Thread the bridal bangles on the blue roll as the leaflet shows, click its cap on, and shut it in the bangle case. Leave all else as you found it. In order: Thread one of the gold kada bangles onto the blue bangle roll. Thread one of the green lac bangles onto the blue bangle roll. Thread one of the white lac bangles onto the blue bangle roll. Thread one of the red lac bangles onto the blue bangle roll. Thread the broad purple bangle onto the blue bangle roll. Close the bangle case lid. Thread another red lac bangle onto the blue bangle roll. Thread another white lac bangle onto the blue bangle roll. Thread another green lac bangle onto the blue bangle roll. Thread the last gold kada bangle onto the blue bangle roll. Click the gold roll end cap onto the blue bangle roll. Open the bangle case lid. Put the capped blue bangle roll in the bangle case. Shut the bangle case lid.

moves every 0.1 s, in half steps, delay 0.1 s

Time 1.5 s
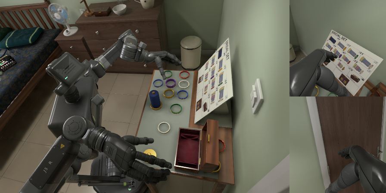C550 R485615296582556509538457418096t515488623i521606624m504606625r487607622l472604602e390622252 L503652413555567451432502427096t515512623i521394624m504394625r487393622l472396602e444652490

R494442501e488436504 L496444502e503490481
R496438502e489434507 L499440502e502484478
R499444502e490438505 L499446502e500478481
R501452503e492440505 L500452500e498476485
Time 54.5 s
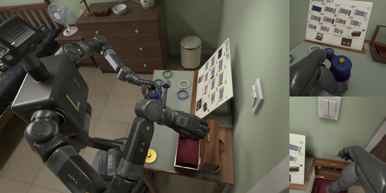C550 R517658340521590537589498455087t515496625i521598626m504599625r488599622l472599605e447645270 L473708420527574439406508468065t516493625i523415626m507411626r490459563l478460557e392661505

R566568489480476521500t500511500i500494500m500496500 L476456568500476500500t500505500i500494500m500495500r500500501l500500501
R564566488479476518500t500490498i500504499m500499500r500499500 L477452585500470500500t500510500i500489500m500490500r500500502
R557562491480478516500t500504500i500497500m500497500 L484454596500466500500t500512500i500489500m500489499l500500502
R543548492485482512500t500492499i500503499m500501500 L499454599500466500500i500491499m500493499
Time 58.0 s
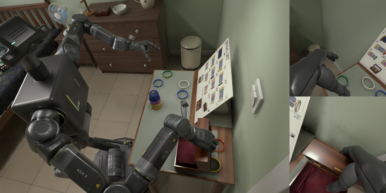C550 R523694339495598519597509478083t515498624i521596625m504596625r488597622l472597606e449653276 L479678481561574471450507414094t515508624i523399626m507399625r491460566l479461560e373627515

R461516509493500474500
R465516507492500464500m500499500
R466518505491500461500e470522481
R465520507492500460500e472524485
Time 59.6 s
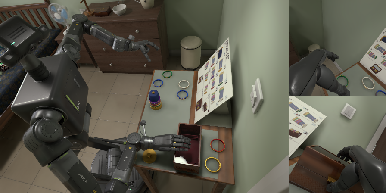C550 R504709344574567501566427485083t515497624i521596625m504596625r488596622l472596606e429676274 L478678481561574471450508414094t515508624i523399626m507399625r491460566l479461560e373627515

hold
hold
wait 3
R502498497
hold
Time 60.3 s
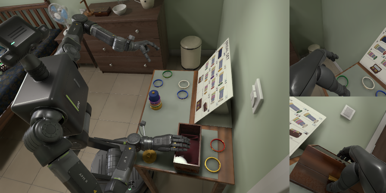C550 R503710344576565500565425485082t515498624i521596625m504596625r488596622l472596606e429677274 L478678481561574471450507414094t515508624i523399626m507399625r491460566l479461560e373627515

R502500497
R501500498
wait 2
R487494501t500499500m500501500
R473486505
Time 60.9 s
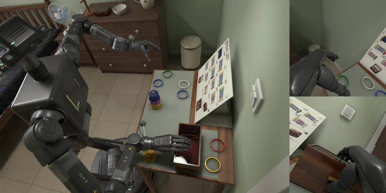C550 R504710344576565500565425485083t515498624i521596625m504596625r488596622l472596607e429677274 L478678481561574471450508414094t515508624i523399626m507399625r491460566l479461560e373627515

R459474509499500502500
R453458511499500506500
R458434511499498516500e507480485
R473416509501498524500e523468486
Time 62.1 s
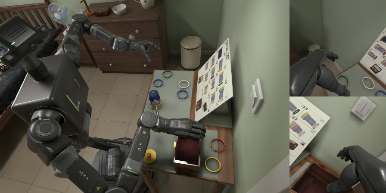C550 R517688347546589501588454488084t515497624i521596625m504597625r488596622l472596607e445662276 L479678481561574471450507414094t515508624i523399626m507399625r491460566l479461560e373627515

R614528496501498529500e551476558
R608540497501498529500
R588564496500498531500
R563586497498498529500
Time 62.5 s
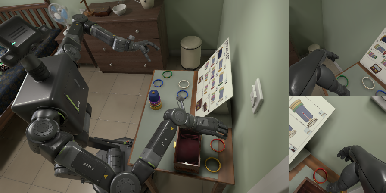C550 R539692347528596501596472490084t515497624i521596625m504597625r488596622l472596607e454657287 L478678481561574471450507414094t515508624i523399626m507399625r491460566l479461560e373627515

R536598495499498528500
R515594495500498523500
R503576495499500516500
R498552496498500511500
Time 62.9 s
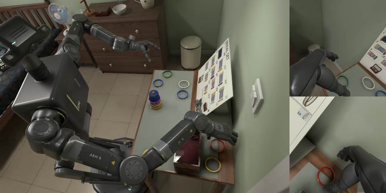C550 R550708347508600501599492492084t515497624i521596625m504597625r488596622l472596607e459658300 L479678481560574471450507414094t515508624i523399626m507399625r491460566l479461560e373627515

R498524496
hold
hold
hold
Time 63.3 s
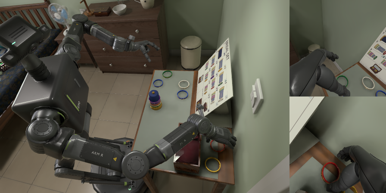C550 R549717347501600500600499493084t515497624i521596625m504597625r488596622l472596607e459659304 L479678481561574471450507414094t515508624i523399626m507399625r491460566l479461560e373627515

R499500497
hold
R497508498
R495518497
R496530495
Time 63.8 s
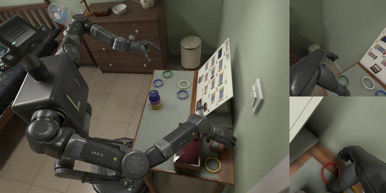C550 R549717347501600500600499493084t515497624i521596625m504597625r488596622l472596607e459660304 L479678481561574471450507414094t515508624i523399626m507399625r491460566l479461560e373627515

R498534496
R498532499
R498524499
R498512499
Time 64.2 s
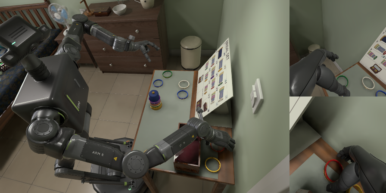C550 R549723347501600500600499492084t515497624i521596625m504597625r488596622l472596607e458662306 L479678481561574471450507414094t515508624i523399626m507399625r491460566l479461560e373627515

hold
hold
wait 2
Rt500505500i500494500m500495500r500495500l500495502
hold
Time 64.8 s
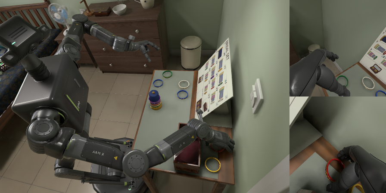C550 R549725347501600500600499492084t515497624i521596625m504597625r488596622l472596607e458663307 L479678481561574471450507414094t515508624i523399626m507399625r491460566l479461560e373627515

Rt500505500i500494500m500495500r500495500l500495502
Rt500506500i500495500m500495500r500495500l500498501
R499500497t500506500i500497500m500495500
Rt500506500r500497500
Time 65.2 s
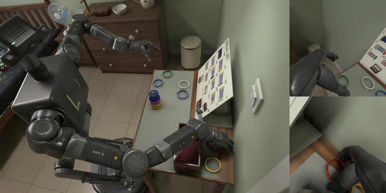C550 R549725347501600500600499493073t515501624i521588625m504590625r488590622l472590609e458663307 L478678481561574471450507414094t515508624i523399626m507399625r491460566l479461560e373627515

Rt500508501i500496501
Rt501518500i500491500m500496500
R499498497t500503500i500501500m500499500
R499496497t500504500i500499500m500499500r500495500l500496500e502492497
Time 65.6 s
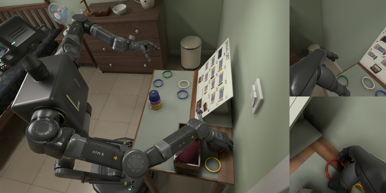C550 R549725347501600500600499493064t515506625i521585626m504586625r488587622l472589609e458663307 L478678481561574471450507414094t515508624i523399626m507399625r491460566l479461560e373627515

R501486498t500509500i500494500m500497500r500494500l500494500
R501470498t500511500i500492500
R498448499t500509500i500494500
R498420499t500507500i499496500r500498500l500499500
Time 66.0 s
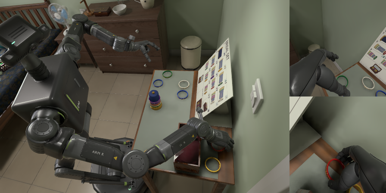C550 R549722347501600500600499492064t515507624i521585626m504587626r488582622l473583609e459661305 L479678481560574471450507414094t515508624i523399626m507399625r491460566l479461560e373627515

R498396499t500505500i499497500m500498500
R499384497t500503500
R493384503i500498500e514452478
R485386512502498501500t500503500e512452481
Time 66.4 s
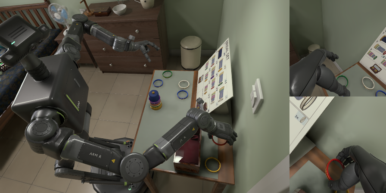C550 R549702347501600500600499492065t515506624i521585626m504586626r488580622l473583609e460655301 L479678481561574471450507414094t515508624i523399626m507399625r491460566l479461560e373627515

R464408532500494500500t500502500m500499500e508464484
R443438554500488500500
R421468573499486502500i500499500
R415478579501484503500i500498500
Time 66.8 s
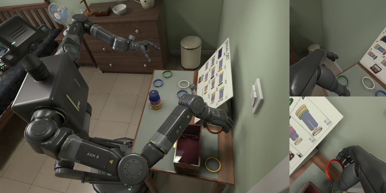C550 R541687355502600500600498498065t515505624i521585626m504586626r488580622l473583609e462648297 L479678481560574471450507414094t515508624i523399626m507399625r491460566l479461560e373627515

R414480581502484501500
R416482582502484501500
R417482580500484500500
R417480580499484502500
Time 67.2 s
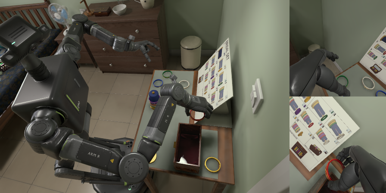C550 R525683371501600501600499508065t515505624i521585626m504586626r488580622l473583609e461650299 L479678481561574471450507414094t515508624i523399626m507399625r491460566l479461560e373627515

R414476581499484502500e511496535
R415474579502484501500e512492541
R417474580502484501500
R418474578500484500500
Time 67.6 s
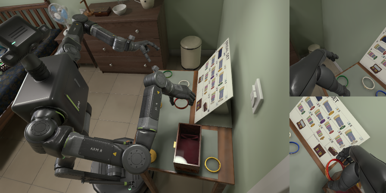C550 R508679386501600501598499518065t515505624i521585626m504586626r488580622l473583609e463650305 L479678481561574471450507414094t515508624i523399626m507399625r491460566l479461560e373627515

R418472578500486500500
R418470578500486500500
R418470578501484503500
R418470578501484503500e510468567
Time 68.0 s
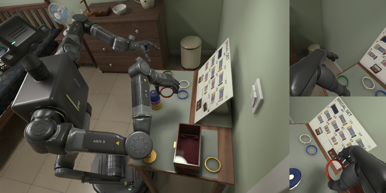C550 R492674402501600501596498528065t515505624i521585626m504586626r488580622l473583609e465649317 L479678481561574471450507414094t515508624i523399626m507399625r491460566l479461560e373627515

R424494573500484500500e509466557
R434532560500482500500e500492545
R452570543500482500500e491530525
R469588527502484501500e485546509
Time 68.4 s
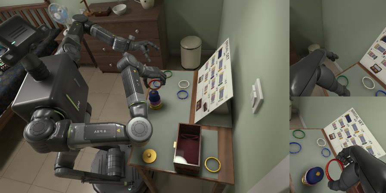C550 R478676416501600500592499539065t515505624i521585626m504586626r488580622l473583609e466645328 L478678481561574471450507414094t515508624i523399626m507399625r491460566l479461560e373627515

R482582514502488501500
R489562507502492501500
R493536503500494500500
hold
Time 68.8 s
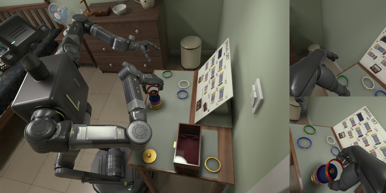C550 R474690419500600501589499546065t515505624i521585626m504586626r488580622l473583609e463653329 L479678481561574471450507414094t515508624i523399626m507399625r491460566l479461560e373627515

hold
hold
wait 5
R499508497
R499520497
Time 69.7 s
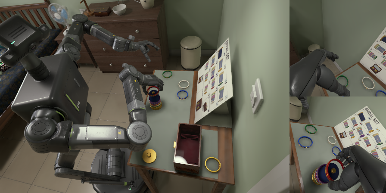C550 R474691419500600501588499547065t515505624i521585626m504586626r488580622l473583609e463654329 L478678481561574471450507414094t515508624i523399626m507399625r491460566l479461560e373627515

R499534497
R499540497
R499548497
R499550497
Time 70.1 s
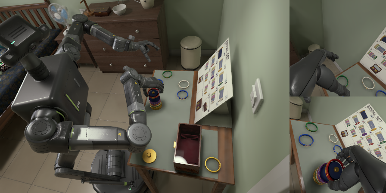C550 R474696419500600500588500547065t515505624i521585626m504586626r488580622l473583609e462657328 L478678481561574471450507414094t515508624i523399626m507399625r491460566l479461560e373627515

R498544499e493516500
R498530499
R501516498
hold
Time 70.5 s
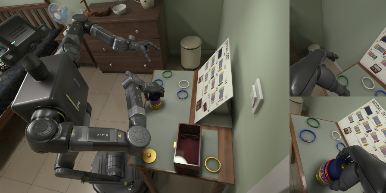C550 R474706419500600501588499547065t515505624i521585626m504586626r488580622l473583609e460661328 L478678481561574471450507414094t515508624i523399626m507399625r491460566l479461560e373627515

hold
hold
R498496499t500501500i500499500 L511508490t500495500i500502500m500505500
R499492497t500499500i500499500m500499500 L525520483500504500500
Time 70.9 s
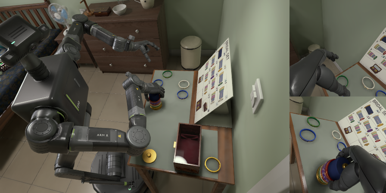C550 R474707419500600501588499547065t515505624i521585626m504586626r488580622l473583609e460661327 L478678481561574471450508414094t515508624i523399626m507399625r491460566l479461560e373627515

R501480494503504499500i500501500m500501500r500501500l500501500 L547540470501510498500i500503499
R505464489507510497500t500499500i500502500m500502500r500502500l500502500 L562554461501514498500t499500500i501500500e554574489
R508436479512518496500t500498500i500503500m500503500r500503500l500503500 L575564452498516499500t500493501i500503500m500504500r499500499l500500499
R510416466515524495500t500495500i500506500m500506500r500508500l500504500 L580564448498516499500t500499500i500502500m499500500r499500500l500499500
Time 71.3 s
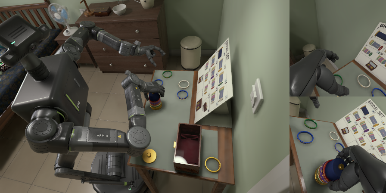C550 R475702418502600503590497543068t515504624i521587626m504588626r488581622l473584609e460661327 L488687475559574467444508418086t515503625i524401626m507403625r491460566l479461560e380638514

R513422435518530495500t500490500i500511500m500511500r500516500l500511497e507484448 L580568448499518497500m500499500l500500501
R516446404519532496500t500490500i500510500m500512500r500515500l500512496e499494419 L580570448499518497500t500503499l500500501
R517468383519532496500i500508500r500512500e488504395 L580570448499518497500
R516482377519530496500l500505498e476510388 L580568448499516497500t500501500
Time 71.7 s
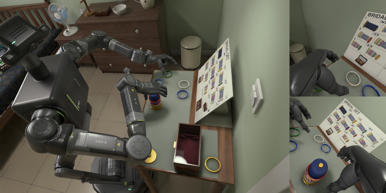C550 R478689405507599515597490524091t515493624i521599626m504600626r488598622l473596606e462658317 L504701465555573459434508425083t515502624i524404626m507403625r490460566l479461560e393654507

R517486376518530495500l499503499 L576566451499516497500
R517486376518532495500l499502499 L570560456499514497500
R516484377517532496500 L553546467498510499500
R516484377517530496500e444490389 L534530479500506500500
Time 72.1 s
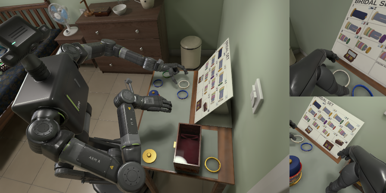C550 R482686381515596525599485501094t515492624i521601626m504602626r488602622l472600605e455660294 L519714456551572453427508433084t515503624i524404626m507403625r490460566l478461560e406665498

R516484380518528495500l500502499e439482391 L515512491500504500500
R516484377518530495500e430476393 L503502495
R516486377518530495500e422472399
R516484377518532495500e416464405
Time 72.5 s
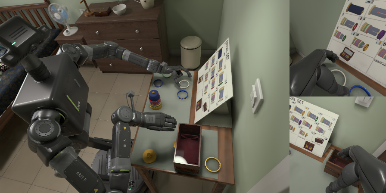C550 R486683358523592533596483479094t515492624i521601626m504602626r488602622l472601604e444658272 L522717453550572451425508435084t515503624i524404626m507403625r490460566l478461560e410667494

R516486380518530495500e413456412
R515486382518530495500e412450421
R516486385518528495500e412446433
R514486395515526495500e421444446
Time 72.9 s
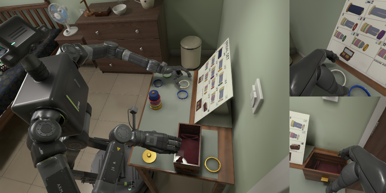C550 R489680338532587537590483461094t515492624i521601626m504602626r488602622l472601604e427650254 L522717453550572451425508434084t515503624i524404626m507403625r490460566l478461560e410667494

R511488419512520496500
R508492446508514498500
R504496474504508498500
R501498491
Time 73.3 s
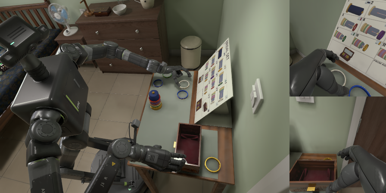C550 R492678320540582540583485446094t515492624i521601626m504602626r488602622l472601604e414640246 L522716453550572452425508434084t515503624i524404626m507403625r490460566l478461560e410667494

hold
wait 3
R499498502 L501498503
R500500504
hold
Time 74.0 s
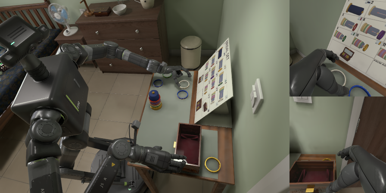C550 R492678320541582539582485445094t515492624i521601626m504602626r488602622l472601604e413640246 L522716454550572451425508434084t515503624i524404626m507403625r490460566l478461560e410667494

R499500502
hold
hold
L496508502
L494518506
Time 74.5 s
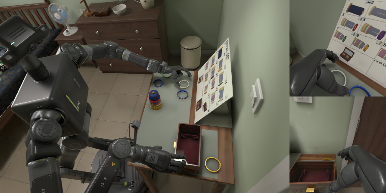C550 R492678320541582539582485446094t515492624i521601626m504602626r488602622l472601604e414640246 L522716454550572452425508434084t515503624i524404626m507403625r490460566l478461560e410667494

L494530506
L495534504
L497534501
L498526499e500512493
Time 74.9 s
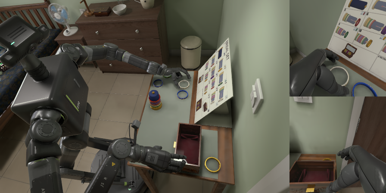C550 R492678320541582539582485446094t515492624i521601626m504602626r488602622l472601604e414640246 L521722455550572452425508434084t515503624i524404626m507403625r490460566l478461560e409669493

L500512500e502504497
Le502500501
hold
L499500502
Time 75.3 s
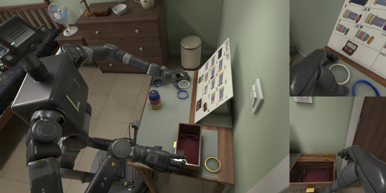C550 R492678320541582539582485445094t515492624i521601626m504602626r488602622l472601604e414640246 L521725455550572451425508434084t516503625i524404626m507403625r490460566l478461560e409671492

Lt498500500
Lt498495500i500505500m500505500
Lt498490500i500510500
Lt498495500i500504500m500505500
Lt498496500i500504500m500505500
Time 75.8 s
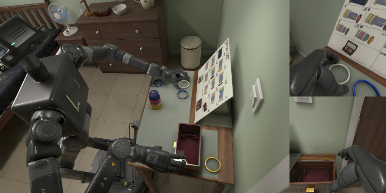C550 R492678320541582539582485445094t515492624i521601626m504602626r488602622l472601604e414641246 L521725455550572451425507434076t517499625i524409626m507407625r490460566l478461560e409671492

Lt499496500m500505500
Lt499493500i500503500m500502500l500500499
Lt499482500i500508500m500507500r500500497l501500497
Lt500472497i499514499m499513498
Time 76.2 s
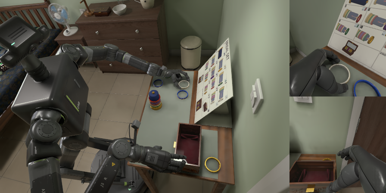C550 R492678320541582539582485445094t515492624i521601626m504602626r488602622l472601604e414641246 L521725455550572451425508434065t517493625i524414626m507412625r490460566l478461559e409671492

L500498500t500476497r500500497l501499497
L500494500t499484497r500500497l501499497
L500484500t498492499i500499500m500512499
L500470500t498496499i501496500m501511499r500500497l500500498
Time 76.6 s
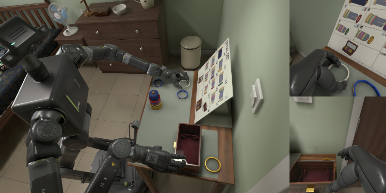C550 R492678320541582539582485445094t515492624i521601626m504602626r488602622l472601604e414641246 L521724455550572452425508434054t517487625i523427625m505410625r490460562l479460555e409671492

L490450494500502500500t498497500i501494501m501509500r500499497l500500498
L474430481500506500500t499497500m501507500l500500498
L455420467500510500500t499497500i500497500l500499499
L441416456500512500500t500497500i500498500m500505500r500499501l500500501e474456538
